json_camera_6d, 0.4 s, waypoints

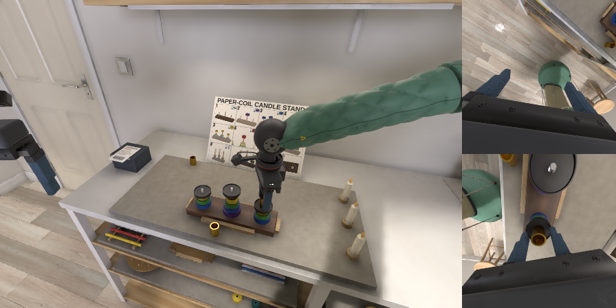R 98 132 635, 0 84 55, -8 -55 83, 43. L -376 59 379, 0 83 55, 100 -2 3, 110. Camera 585, 0 -83 -55
{"right": {"position": [0.098, 0.132, 0.635], "rotation": [-0.997, 0.041, -0.070, -0.081, -0.548, 0.833], "gripper": 0.043}, "left": {"position": [-0.376, 0.059, 0.379], "rotation": [-0.039, -0.551, 0.834, 0.999, -0.022, 0.032], "gripper": 0.110}}

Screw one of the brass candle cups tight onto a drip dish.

{"right": {"position": [0.098, 0.132, 0.635], "rotation": [-0.835, 0.300, -0.461, -0.550, -0.458, 0.698], "gripper": 0.043}, "left": {"position": [-0.376, 0.059, 0.379], "rotation": [-0.039, -0.550, 0.834, 0.999, -0.018, 0.035], "gripper": 0.110}}
